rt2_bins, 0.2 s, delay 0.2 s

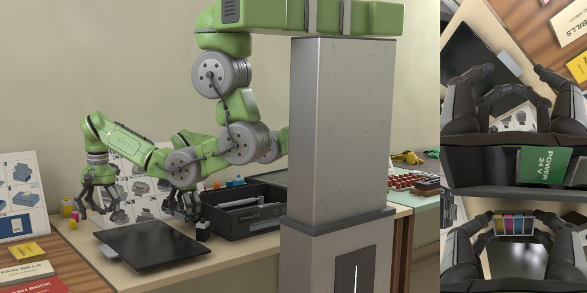R 533 49 54, 1 0 -100, -100 -8 -1, 65, tips 18 -40 146, 18 41 147, -18 40 147, -18 -40 147. L 423 386 143, 0 0 -100, 66 75 0, 66, tips 18 41 146, 18 -41 146, -18 -5 139, -18 5 139. Base. Camera -846 832 567, 82 -55 -17, -56 -83 0

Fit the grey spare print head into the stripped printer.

0 128 128 129 128 128 128 154 128 128 128 128 128 128 128 128 128 128 128 128 128 128 128 128 128 128 121 128 128 128 128 128 128 128 128 128 128 128 128 128 128 128
